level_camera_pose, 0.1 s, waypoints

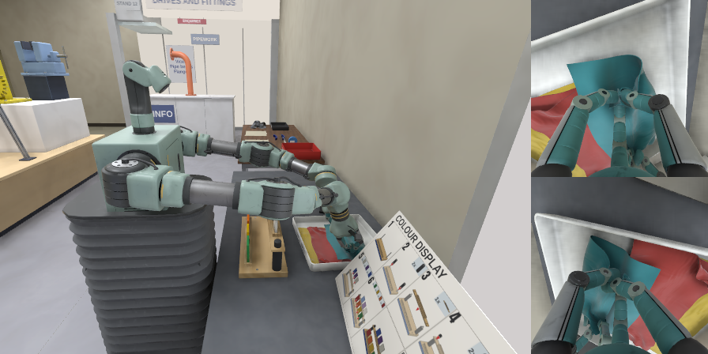R 311 582 765, 34 94 2, -91 32 25, 10, tips 0 -7 142, -19 -10 133, -8 7 142. L 316 580 919, 34 94 2, 90 -34 28, 3, tips 0 10 146, 6 -5 144, -9 -5 144. Base. Camera 617, 1 37 93, 100 -1 0
R578646441534594502409532525010t500500500i500500500m500500500 L579645480534594502590466528003t500500500i500500500m500500500 B500500500

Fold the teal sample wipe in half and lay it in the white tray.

R577645441532595501408531526000t500505497i500500499m508492495 L578645480534594502590466528000t500489494i488508493m511506493
